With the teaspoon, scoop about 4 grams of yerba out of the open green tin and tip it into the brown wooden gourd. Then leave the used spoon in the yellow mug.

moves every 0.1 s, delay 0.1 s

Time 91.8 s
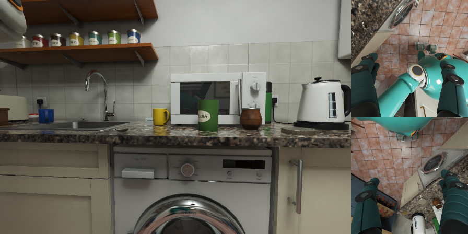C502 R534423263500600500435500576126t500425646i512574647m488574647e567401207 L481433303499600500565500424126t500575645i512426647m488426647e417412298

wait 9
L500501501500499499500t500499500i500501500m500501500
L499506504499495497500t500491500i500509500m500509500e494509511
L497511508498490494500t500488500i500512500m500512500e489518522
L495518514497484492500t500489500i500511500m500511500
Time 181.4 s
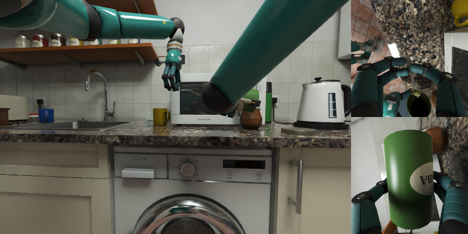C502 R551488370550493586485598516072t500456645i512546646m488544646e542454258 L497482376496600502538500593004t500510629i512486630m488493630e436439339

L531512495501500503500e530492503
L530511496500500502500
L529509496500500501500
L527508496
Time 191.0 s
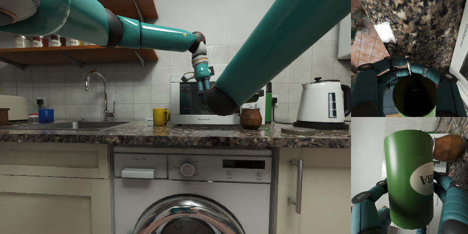C502 R551484370547483587514598512072t500456645i512546646m488544646e544455258 L530495371522598498537494593004t500510629i512486630m488493631e449443343

L503501500499500491500
L501499499499500492500
L499497500499500494500
R500500500500500501500 L497496501499500496500
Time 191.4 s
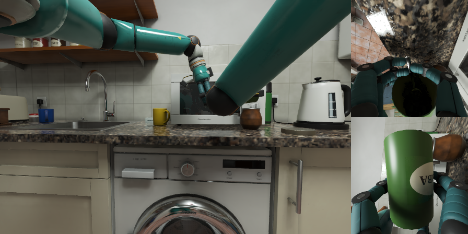C502 R551484370547483587514598512072t500456645i512546646m488544646e545455258 L532495370534594496536491593004t500510629i512486630m488493631e444445343

R500501500501500503500 L494496501499500497500
R500502500501500505500 L490496501
R500503500501500507500 L488498501
R501504500501500508500 L486499502500500501500
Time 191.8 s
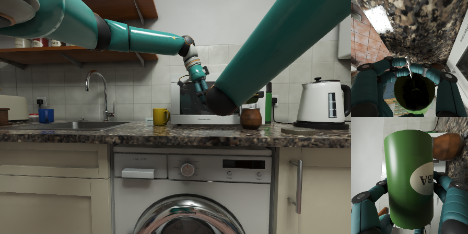C502 R551485370547484587511599512072t500456645i512546646m488544646e545456258 L530494371538592495536490593004t500510629i512486630m488493631e440445342

R500504500501500508500 L484500503
R500504500502500508500 L482501503500500502500
R500504500502500508500 L479501503500500503500
R500503500501500508500 L478500503501500503500
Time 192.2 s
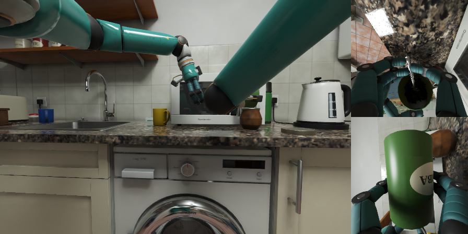C502 R551487370549488586498599515072t500456645i512546646m488544646e546457258 L523494372537593495536491593004t500510629i512486630m488493631e435446341

R500503500501500506500 L478500503
R499503500501500505500 L478501503500500501500
R499502500500500504500 L479501503
R500500500500500502500 L481501503
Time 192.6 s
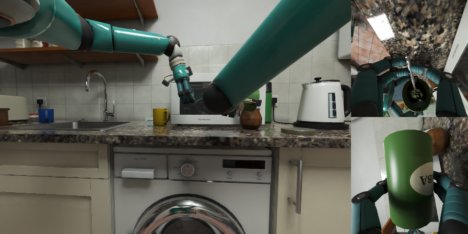C502 R551488370550492586487598516072t500456645i512546646m488544646e547458258 L513494373534594496536491593004t500510629i512486630m488493631e428447339

L486501502
L490500502
hold
hold
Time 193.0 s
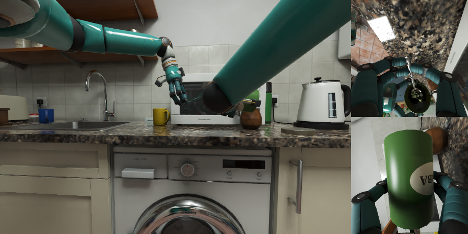C502 R551488370550493586486598516072t500456645i512546646m488544646e547458258 L506494375534594496536491593004t500510629i512486630m488493631e424448338

hold
hold
hold
R506499495501500504500
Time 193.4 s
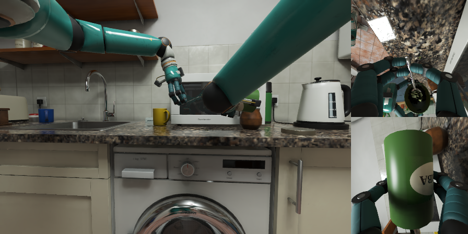C502 R551488370550493586486598516072t500456645i512546646m488544646e547458258 L506494375534594496536491593004t500510629i512486630m488493631e423448338

R513499489502500508500
R519498485503501512500
R521498483503501515500
R523498481504502516500e526484488 L503500500500499500500
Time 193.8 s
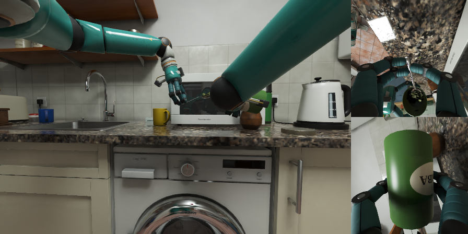C502 R554488367551495586478596518072t500456645i512546646m488544646e554454256 L506494375534594496536491593004t500510629i512486630m488493631e423448338

R523499481504502517500 L507500501500498500500
R523499481504502517500 L511499502500497501500
R524499480504501517500 L516499502500496501500
R524499480504501517500 L521500503500495500500
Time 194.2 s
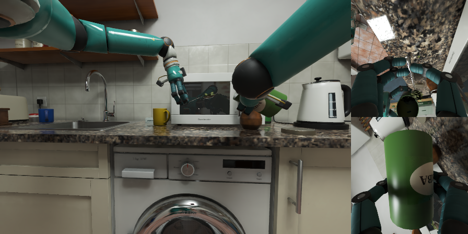C502 R564488358553504585455586524072t500456645i512546646m488544646e566449250 L508494375534594496534492594004t500510629i512486630m488493631e426448339

R524500480504502517500 L524500503500494500500e520493505
R524501479504502517500 L528499504500492501500
R525500478504501517500e529497477 L531499504501491500500
R527500477504501517500e530496472 L532500504501491500500
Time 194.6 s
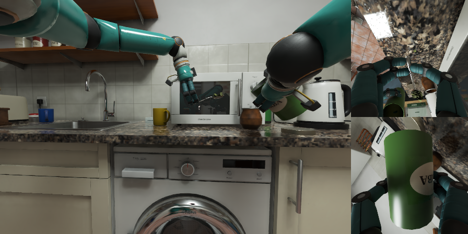C503 R576488348553514584433567531072t500456645i512546646m488544646e580447241 L520494377532595499525492597004t500510629i512486630m488493631e435445341

R527500476504502517500e529497470 L532500504500491500500
R529501475504502518500 L532501504500491500500
R531500474504501517500 L532500504500490499500
R533501471504501517500 L532500503499489499500
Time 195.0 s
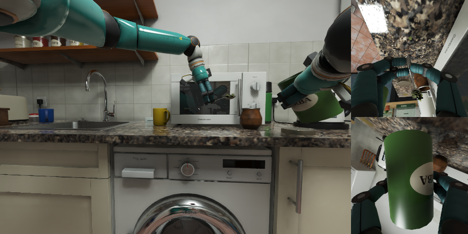C503 R588488338550523584418544537072t500456645i512546646m488544646e593446228 L534494379532595504511492599004t500510629i512486630m488493631e448443343

R535501468504501517500e526503457 L532500502499489499500
R537501467504502516500e523502454 L532500502499488500500
R538502466503502515500e520503452 L531500502499487501500
R538503466503501513500e516504453 L527501502500487503500
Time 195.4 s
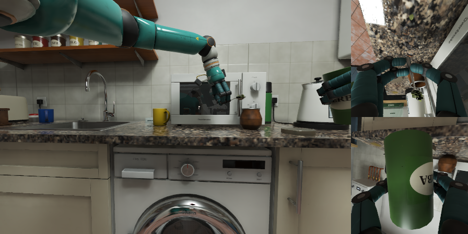C502 R602489326545529584411523540072t500456645i512546646m488544646e605448209 L546494380532595507496493600004t500510629i512486630m488493631e462442343

R537501466503501511500e512503454 L521500502501488504500
R534503468502500508500e508503459 L513500501503491505500
R531501472501500505500 L508499501504494506500
R524502478 L505500500504496505500
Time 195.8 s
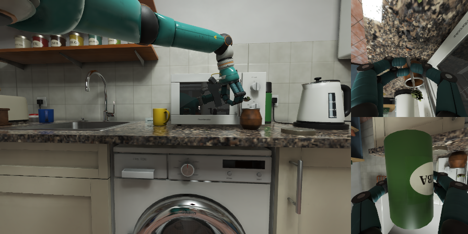C502 R620490309540533585409502542072t500456645i512546646m488544646e611450189 L557495381523596514477491597004t500510629i512486630m488493631e476441341

R517501484 L503501498503498504500
R509500492 L501501498
R503500498
hold
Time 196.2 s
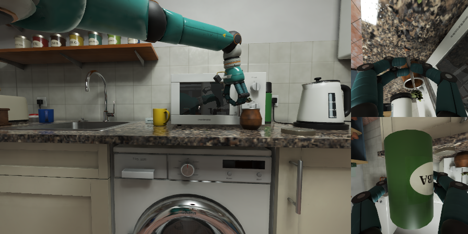C502 R628491302540534585409500542072t500456645i512546646m488544646e612450180 L559495381517597519474486595004t500510629i512486630m488493631e480441339

hold
hold
hold
L500500499504500504500
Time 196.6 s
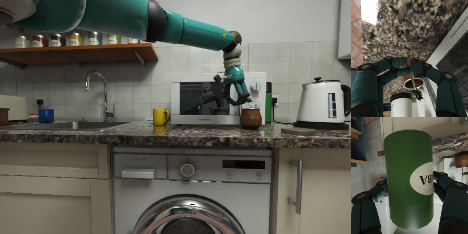C502 R628491302540534585409501542072t500456645i512546646m488544646e612450180 L559495381517597519474486595004t500510629i512486630m488493631e480441339

L501500499507500508500
L502500498510500510500
L501499499512499511500
L499499500512499512500
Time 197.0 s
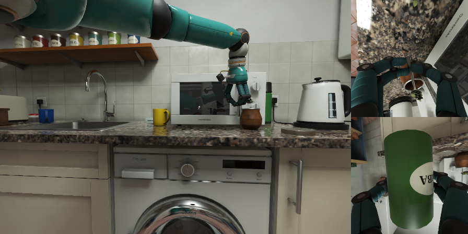C502 R628491302540534585409501542072t500456645i512546646m488544646e612450180 L559495380507596528476474594004t500510629i512486630m488493631e485439337

L499500501512499513500
L499502501513500512500
L499503501513500512500
L498502501513500512500i500501500m500504498
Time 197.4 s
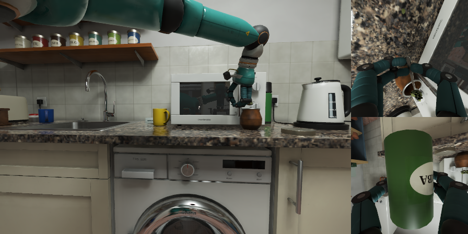C502 R628491302540534585409501542072t500456645i512546646m488544646e612450180 L558495381490588546482453586004t500510629i512486630m488493631e492438332

L499501500513500512500
L500500500513500512500
L500499500513501511500
L500497500513502511500
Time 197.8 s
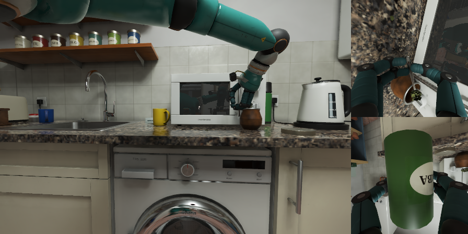C502 R628491302540534585409501542072t500456645i512546646m488544646e612450180 L557496382475574562493435575004t500510629i512486630m488493631e500438328

L501496500514502511500
L502496500515502512500
L501496500516502513500
L500497500516503514500e515510492
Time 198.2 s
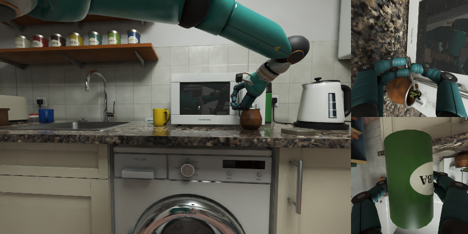C502 R628491302540534585409501542072t500456645i512546646m488544646e612450180 L557494382467557575505422562004t500510629i512486630m488493631e507440323

L501499500517503515500
L501499500518503515500
L501498500518504515500
L501497499518504515500
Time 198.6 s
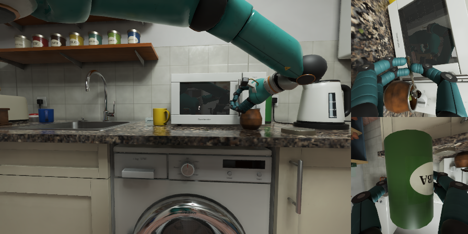C502 R628491302540534585409501542072t500456645i512546646m488544646e612450180 L558492383462528588526412540004t500510629i512486630m488493631e514445319

Re500500500 L501497499517504515500e508518499
L502497499516504514500
L502498500515504514500
L502498499513503512500
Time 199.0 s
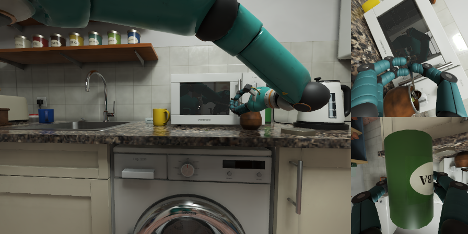C502 R628491302540534585409501542072t500456645i512546646m488544646e612450180 L558490383465496593548413514004t500510629i512486630m488493631e518451318

L501499499510502508500
L500499499505501504500
hold
L500500500
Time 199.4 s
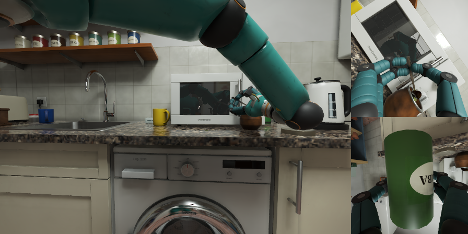C502 R628491302540534585409501542072t500456645i512546646m488544646e612450180 L559489382471474592561421497004t500510629i512486630m488493631e520455316

hold
hold
hold
L499489500498500499500
L497480499494499497500
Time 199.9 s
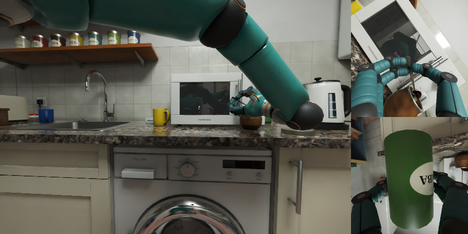C502 R628491302540534585409501542072t500456645i512546646m488544646e612450180 L559489382471475592561421497004t500510629i512486630m488493631e520455316

L491478497487497493500
R499499501 L486484495480496490500
R493499507500500497500 L483488494476496489500t500498499
R486498516499500493500 L482492494474496489500
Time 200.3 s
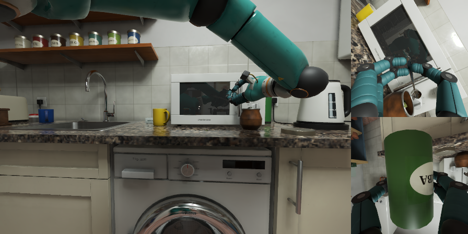C502 R628491303540534585409501542072t500456645i512546646m488544646e612450181 L555481381466500594552416519004t500510629i512486630m488493631e513442318

R479498525497499489500 L480494495473496489500
R473497532496499486500e493495541 L478496496473497490500
R470496535496499484500e490494545 L476497496473498491500
R468496535496499483500e486494547 L475498495473499491500
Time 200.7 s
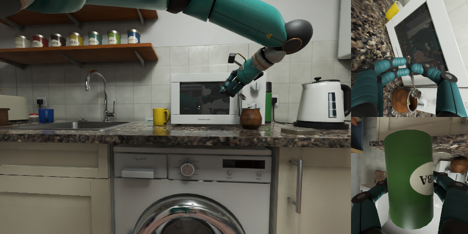C502 R619490312544531584410516541072t500456645i512546646m488544646e610449193 L547479379464537586539423550004t500510629i512486630m488493631e498430325

R469496535496498483500e483495546 L475497495473500491500
R469500533496498483500e481499545 L474501495473501491500
R470498532496499482500e478499543 L473502495473502491500
R471496530496499482500e476498540 L472502495473503491500
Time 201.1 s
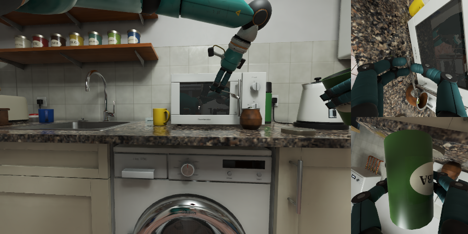C502 R604488329550522584418545536072t500456645i512546646m488544646e603448213 L534480375473576559529448581004t500510629i512486630m488493631e478426332

R472499528496499483500e475497535 L470504495474505491500
R473498528496498483500 L470504494474506490500
R473499527496498482500 L471505494475507491500
R474498525496499482500 L473506495478507491500
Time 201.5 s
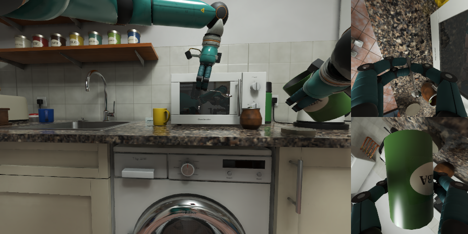C502 R592487342553514584433567531072t500456645i512546646m488544646e592447230 L522482372489596525531480593004t500510629i512486630m488493631e458430337

R475499523496499483500 L478505495483506493500
R476500521496499483500e472502524 L483504496487505495500
R477501520496498483500e471501522 L491502498493502497500
R477500519496498483500
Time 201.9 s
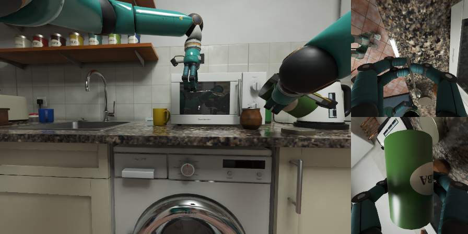C502 R581487352554504584453585526072t500456645i512546646m488544646e580449242 L513484369500600502538499593004t500510629i512486630m488493631e446436339

R478501517495499483500 L500501499500500500500
R479500516496499483500 L501500499
R482500514497499485500
R485501510497499487500 L500500500
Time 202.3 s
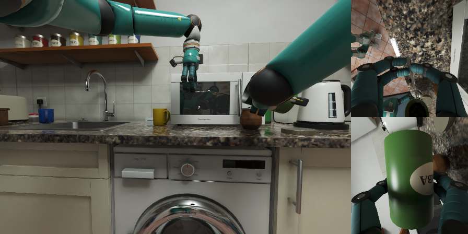C502 R572487359552497585474594520072t500456645i512546646m488544646e568451250 L513484369500600501538499593004t500510629i512486630m488493631e444436339

R490500507497499491500
R494500504498499494500
R496500502
hold
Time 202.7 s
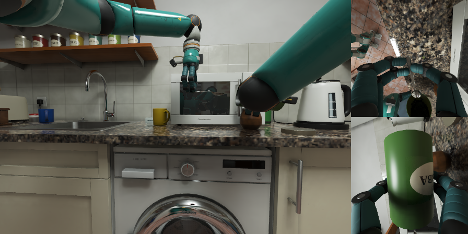C502 R567487363550492586488598516072t500456645i512546646m488544646e562453253 L513484369500600501538499593004t500510629i512486630m488493631e445436340

hold
hold
hold
L508502499500500501500
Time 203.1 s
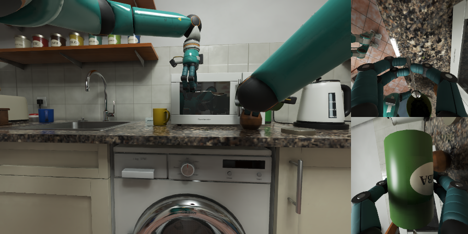C502 R567487363550492586488598516072t500456645i512546646m488544646e562453253 L513484369500600501538499593004t500510629i512486630m488493631e445436340

L517504497500500503500
L524506496500500504500
L529507496501500504500e532493498
L530508496
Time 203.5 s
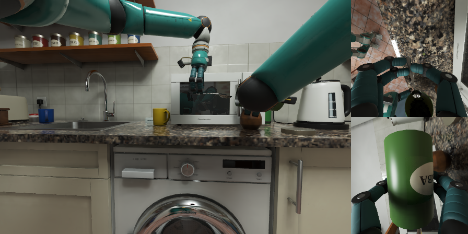C502 R567487363550492586488598516072t500456645i512546646m488544646e562453253 L521486368495600501538501593004t500510629i512486630m488493631e452435340

L530508495501500501500
L527508495
L524506496
L520505497
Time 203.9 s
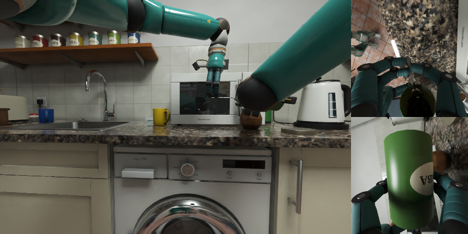C502 R567487363550492586488598516072t500456645i512546646m488544646e562453253 L533490366493600502538501593004t500510629i512486630m488493631e466434339

L518504497
L516504497500500498500
L514504498
R500500500 L512503498499500498500
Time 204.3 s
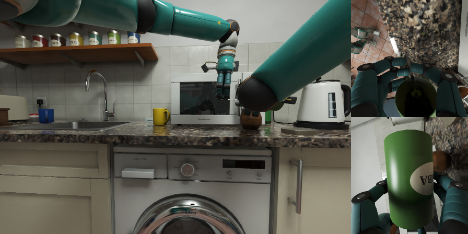C502 R567487363550492586488598516072t500456645i512546646m488544646e562453253 L541492365494600502538500593004t500510629i512486630m488493631e473435338

L511503498499500497500
L508505499500500494500
L505506500499500492500
L502506500498500489500
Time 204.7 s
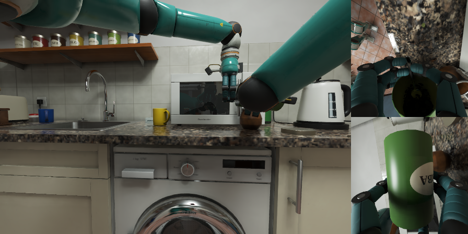C502 R567487363550492586488598516072t500456645i512546646m488544646e562453253 L546494364501600501538498593004t500510629i512486630m488493631e475436339

L501506500498500487500
L499506500498500486500
L499506501498500486500
L498504501498500487500
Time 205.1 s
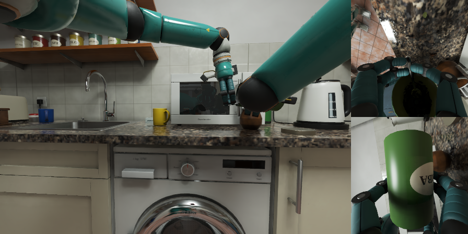C502 R567487363550492586488598516072t500456645i512546646m488544646e562453253 L546496364520598498537494593004t500510629i512486630m488493631e465438341

L497501500498500489500
L493500501499500492500
L488500502499500496500
L483498502499500498500
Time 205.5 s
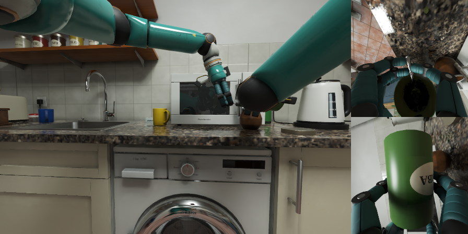C502 R567487363550492586488598516072t500456645i512546646m488544646e562453253 L544497364534594496536491593004t500510629i512486630m488493631e454441343

L480497503
L478496504500501501500
L477496503
L477497503500500501500
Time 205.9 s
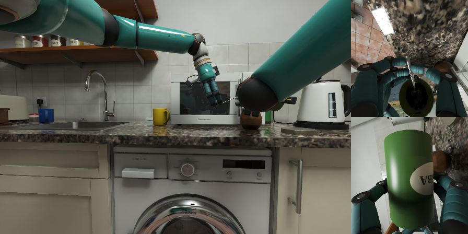C502 R567487363550492586488598516072t500456645i512546646m488544646e562453253 L536496366534594495536491593004t500510629i512486630m488493631e446442342

L477497504
L479497504
L481497503
L485498502
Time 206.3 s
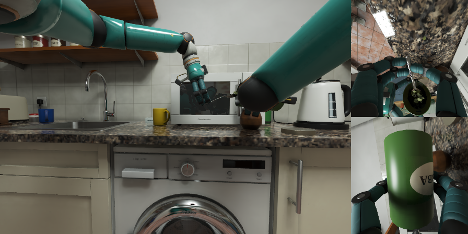C502 R567487363550492586488598516072t500456645i512546646m488544646e562453253 L526494367534594496536491593004t500510629i512486630m488493631e438444341

L489499501
hold
hold
hold
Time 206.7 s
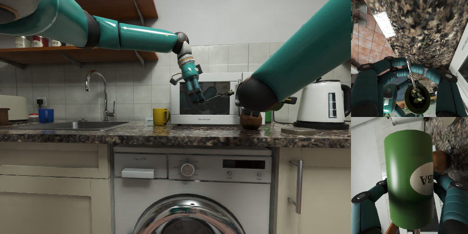C502 R567487363550492586488598516072t500456645i512546646m488544646e562453253 L522494368534594496536491593004t500510629i512486630m488493631e434444340

hold
hold
R504499496501500503500
R508499492502501508500
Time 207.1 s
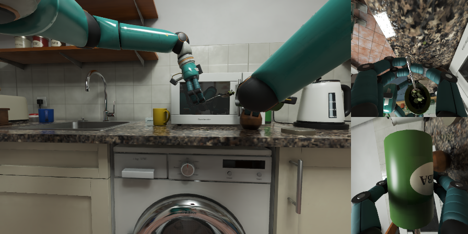C502 R567487363550492586488598516072t500456645i512546646m488544646e562453253 L522494367534594495536491593004t500510629i512486630m488493631e434444340

R513499488503501513500 L500499500
R517499485503501516500e520490488
R519499483504501517500 L502500501500499500500
R520499482504501518500 L506500502500497500500e506495500
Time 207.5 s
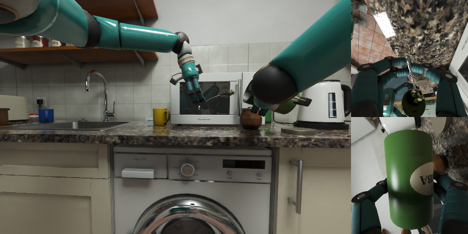C502 R574487357552499585468593520072t500456645i512546646m488544646e569450249 L522494368534594496536491593004t500510629i512486630m488493631e434444340

R522500480504501519500 L510500504500496501500
R523499479504500518500 L514499505500495501500
R523501478504500518500 L519500506500493501500
R524501478504501518500e526496475 L523500508501490500500
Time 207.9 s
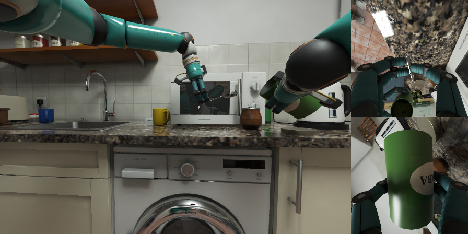C502 R583487348552509585444578526072t500456645i512546646m488544646e582448240 L527494370533594498530492595004t500510629i512486630m488493631e438442341

R525501477503501518500 L526500509501489500500
R525501475503501518500 L527500509500488500500
R526502474504501519500 L529500509499487500500
R527502473504501519500 L531501509499487500500
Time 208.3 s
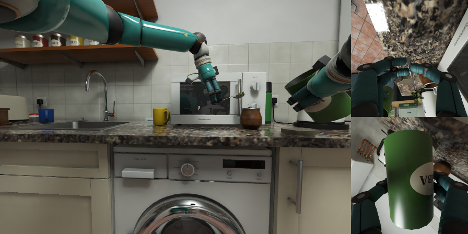C502 R594488337549519585424558531072t500456645i512546646m488544646e594447228 L539494374532595503513492599004t500510629i512486630m488493631e449441342

R528503472504501518500 L531501509499486499500
R529502471504501518500e521501459 L531500508499485500500
R530503470504501518500 L528501507499484501500
R531504469504501518500 L524501505500484503500
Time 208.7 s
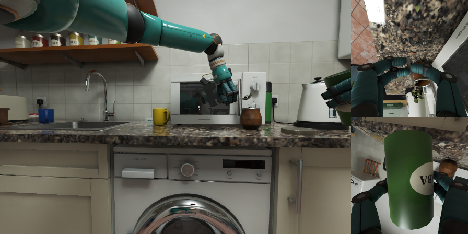C503 R607489325544527586412532535072t500456645i512546646m488544646e605448211 L553494378530595508491494599004t500510629i512486630m488493631e465440342

R530504470503501518500 L517501505503486506500
R528503471503500516500 L512499504506490509500
R522503476503500513500 L507501499509494512500e528492487
R516502483502501509500 L504503495511497513500e526489486
